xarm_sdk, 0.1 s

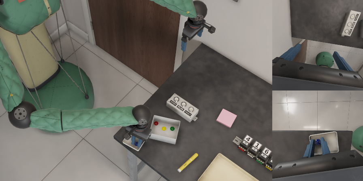R 911 -96 822, 7 -24 -97, -96 -28 0, 21. L 814 398 1057, 0 0 -100, 0 -100 0, 110. Camera 1417 -590 2465, -37 37 -85, 73 69 -2
right.set_servo_cartesian([911.0, -95.6, 822.3, 179.8, -14.7, -73.9])
right.set_gripper_position(164)
left.set_servo_cartesian([814.3, 397.7, 1056.7, -179.9, 0.2, 0.0])
left.set_gripper_position(850)

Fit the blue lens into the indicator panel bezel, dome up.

right.set_servo_cartesian([911.6, -95.3, 854.4, 179.8, -14.7, -74.0])
right.set_gripper_position(136)
left.set_servo_cartesian([814.3, 397.7, 1056.8, -179.9, 0.1, 0.0])
